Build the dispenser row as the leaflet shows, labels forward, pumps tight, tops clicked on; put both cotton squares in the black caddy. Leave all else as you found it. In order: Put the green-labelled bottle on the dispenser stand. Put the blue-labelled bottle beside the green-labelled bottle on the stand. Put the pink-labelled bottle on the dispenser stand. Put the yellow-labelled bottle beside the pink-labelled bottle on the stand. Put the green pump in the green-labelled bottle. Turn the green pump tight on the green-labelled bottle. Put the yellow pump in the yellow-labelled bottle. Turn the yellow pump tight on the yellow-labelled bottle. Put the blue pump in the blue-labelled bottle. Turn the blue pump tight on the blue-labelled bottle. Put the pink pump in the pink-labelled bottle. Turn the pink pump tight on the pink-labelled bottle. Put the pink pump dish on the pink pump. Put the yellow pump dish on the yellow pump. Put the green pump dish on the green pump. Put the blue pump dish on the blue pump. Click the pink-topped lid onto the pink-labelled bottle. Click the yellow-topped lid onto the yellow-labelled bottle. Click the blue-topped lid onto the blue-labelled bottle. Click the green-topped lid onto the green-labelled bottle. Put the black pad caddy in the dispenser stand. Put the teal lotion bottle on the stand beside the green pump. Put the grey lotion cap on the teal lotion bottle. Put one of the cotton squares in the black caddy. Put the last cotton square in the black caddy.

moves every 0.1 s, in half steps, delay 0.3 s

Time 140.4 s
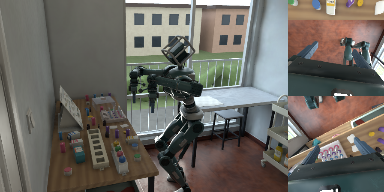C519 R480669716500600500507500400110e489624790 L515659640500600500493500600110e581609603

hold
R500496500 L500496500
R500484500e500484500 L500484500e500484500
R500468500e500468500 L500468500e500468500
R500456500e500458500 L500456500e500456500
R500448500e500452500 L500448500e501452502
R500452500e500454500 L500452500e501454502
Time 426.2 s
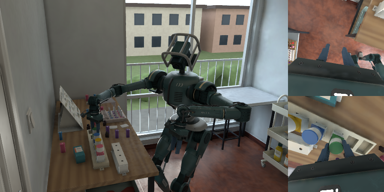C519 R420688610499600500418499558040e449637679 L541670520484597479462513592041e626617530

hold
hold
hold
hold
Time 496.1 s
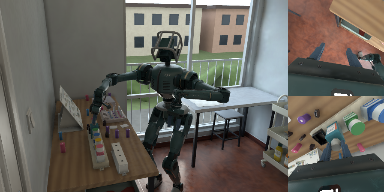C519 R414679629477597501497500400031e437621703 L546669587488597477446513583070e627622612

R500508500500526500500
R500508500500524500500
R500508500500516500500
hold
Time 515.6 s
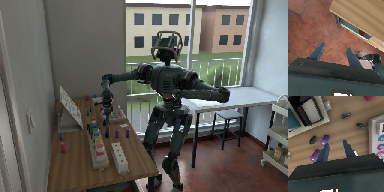C519 R432696669499600500472500596044e423632742 L546669587488597477446513583070e627622612

R551506538500408500500
R551508541502404499500
R549510539502408499500
R548512538500410500500
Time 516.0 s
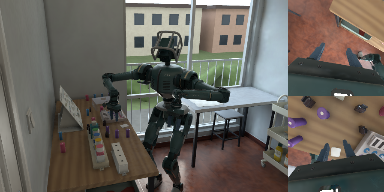C519 R444696677499600500416500555044e422631748 L546669587488597477446513583070e627622612

R546514534499412498500
R543514534499418498500
R535510528500438500500e500496504
R524506518500460500500
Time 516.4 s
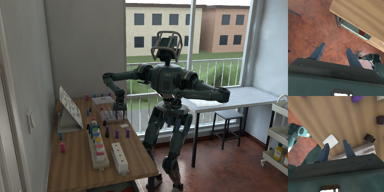C519 R455698686499600500401499488044e422631752 L546669587488597477446513583070e627622612

R513504508502480499500
R506504506
hold
hold
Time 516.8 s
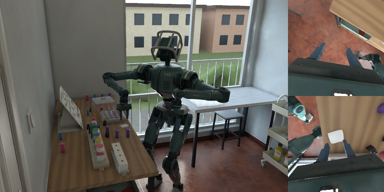C519 R461700691500600500414500450044e422631754 L546669587488597477446513583070e627621612

hold
R501506497
R501516497498502501500
R500532496
R498542494500502500500
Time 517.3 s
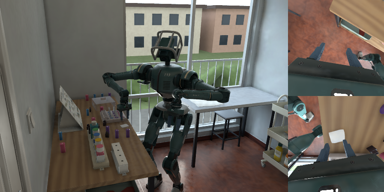C519 R462701691500600500414500449044e422631753 L546669587488597477446513583070e627621612

R498544494500502500500
R501538497
R500530500
R499522498
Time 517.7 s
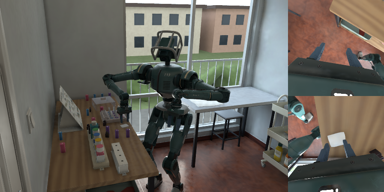C519 R462708690500600500413500450044e423634752 L546669587488597477446513583070e627621612

R500516500
R500512500
hold
hold
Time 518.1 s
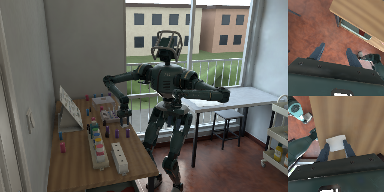C519 R462714690500600500413500450044e423637751 L546669587488597477446513583070e627621612

hold
R500506500
R500508500
R500510500
hold
R500512500
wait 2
R500510500500500500490
R500508500500500500490
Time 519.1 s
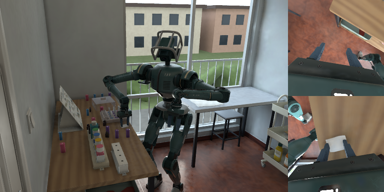C519 R462715690500600500413499450044e423638751 L547669587488597477446513583070e627621612

R500506500500500500490
R499506503500500500490
R499508503500500500490
R499508503500502500490
R499508503502502499490
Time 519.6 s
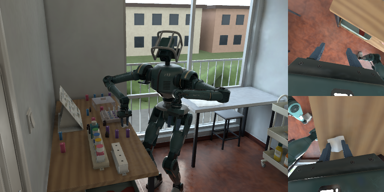C519 R462715690499600500413499450034e423638750 L546670587488597477446513583070e627621612

R499508503502500499490
R500506500500500500492
R500508500500500500493
hold
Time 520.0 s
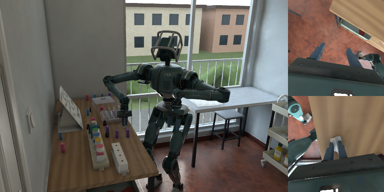C519 R462715690500600500413500451014e424638751 L546669587488597477446513583070e627621612

R501506502502500499495
hold
hold
hold
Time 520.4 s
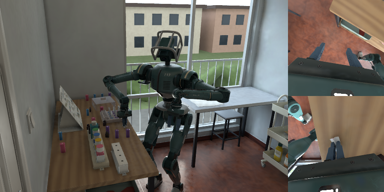C519 R461715690499600499413499451003e424638751 L546669587488597477446513583070e627621612

R501496502
R499484503
R496466498500508500500
R491452494500520500500
R479446485500544500500e496474500
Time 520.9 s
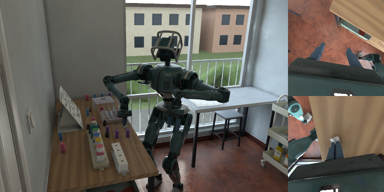C519 R462714690500600500413500451003e423638751 L546670587488597477446513583070e627621612

R468444476500568500500
R462446470500584500500
R459450470502590499500
R458450468502594499500
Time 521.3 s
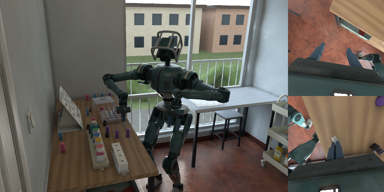C519 R458704688500600499404500473003e423634752 L546669587488597477446513583070e627621612

R457450466500598500500
R449458462500600500500e499484479
R445472459500598500500e499488477
R445488459500594500500e500492474
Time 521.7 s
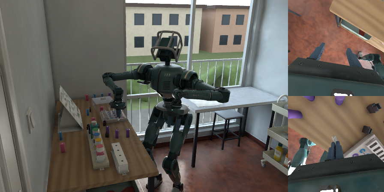C519 R450692681500600500408500540003e422631751 L546669587488597477446513583070e627621612

R446498457500592500500e501498468
R442500454500594500500
R439500454500594500500
R440504455501592502500
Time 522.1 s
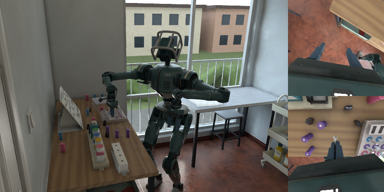C519 R438687672500600500459500591003e422628746 L546670587488597477446513583070e627621612

R443506456501590502500
R444510458498592501500
R443516456498596501500
R442520454500596500500
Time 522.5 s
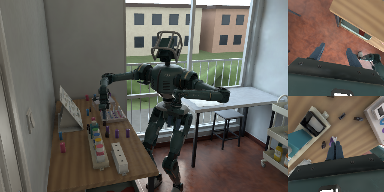C519 R425687662500600501527499596003e423629738 L546669587488597477446513583070e627622612

R447518458500588500500
R459516470499568503500
R474512481499544503500
R486508490498522501500
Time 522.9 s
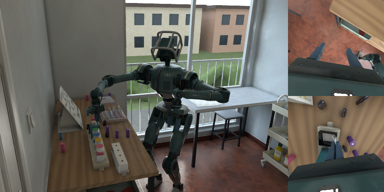C519 R413691652501600500583499556003e425631727 L546669587488597477446513583070e627622612

R495506496
hold
R500502500
hold
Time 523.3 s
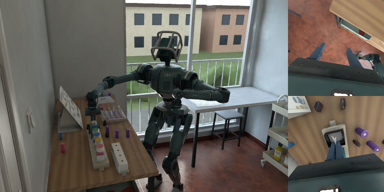C519 R408693649500600500595500530003e428632721 L546669587488597477446513583070e627622612

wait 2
R500504500
R498510501
R497520499
R497530499
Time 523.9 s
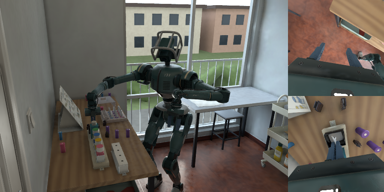C519 R408693649500600500595500530003e428633721 L546669587488597477446513583070e627622612

R499536498
R500540500
R500540500
R500538500
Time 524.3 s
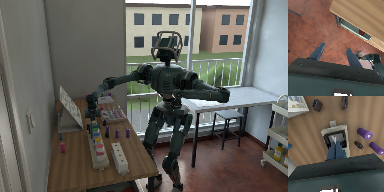C519 R407699649500600500595500530003e429634720 L546669587488597477446513583070e627622612

R500528500
R500518500
R500508500
hold
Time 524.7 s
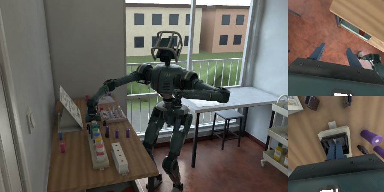C519 R407706649500600500595500530003e430638719 L546669587488597477446513583070e627622612

hold
R500500500500500500525
hold
hold
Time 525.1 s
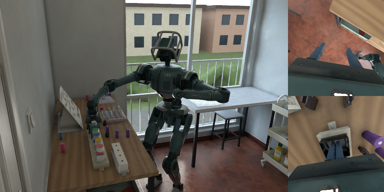C519 R407708649500600500595500530003e430639719 L546669587488597477446513583070e627622612

hold
hold
hold
hold
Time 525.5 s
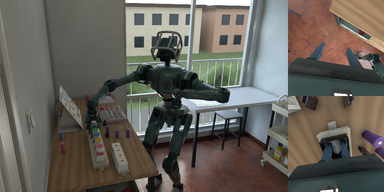C519 R407708649500600500595500530028e430639719 L546669587488597477446513583070e627622612

hold
R500490500
R500478500
R500460500
R501446502500498500500
R502442511501482502500
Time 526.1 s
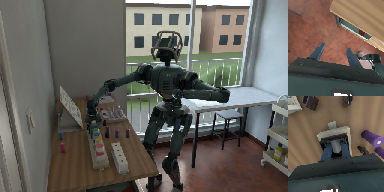C519 R407707649500600500595500530028e430639719 L546669587488597477446513583070e627622612

R506448520499462503500
R509456532496438505500
R514464543495416508500
R517468548498406511500
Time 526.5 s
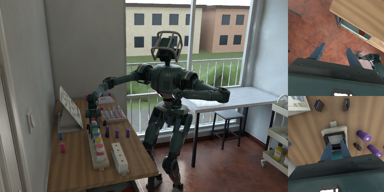C519 R408696650499600499592501539028e428634722 L546669587488597477446513583070e627622612

R518466550500402512500e485474565
R518466553501398513500
R519464555503394515500
R518468553504398517500
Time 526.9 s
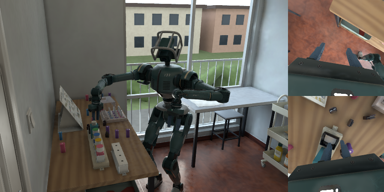C519 R411688659494600495551508586028e423630735 L546669587488597477446513583070e627622612

R517466548504402517500
R517466548506404517500
R515468550509404521500
R515470550509406521500
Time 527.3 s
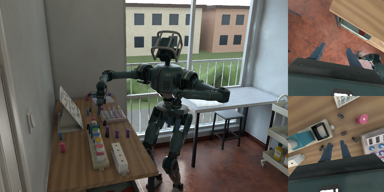C519 R415680671488599489476508597028e421626750 L546670587488597477446513583070e627621612

R515470545510414520500
R512476533510434515500
R507486522507456510500
R504494509502478503500
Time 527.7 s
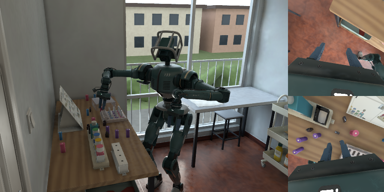C519 R418673682482597484418494557028e423623764 L546669587488597477446513583070e627621612

R502498503
hold
hold
R516500506e500492504
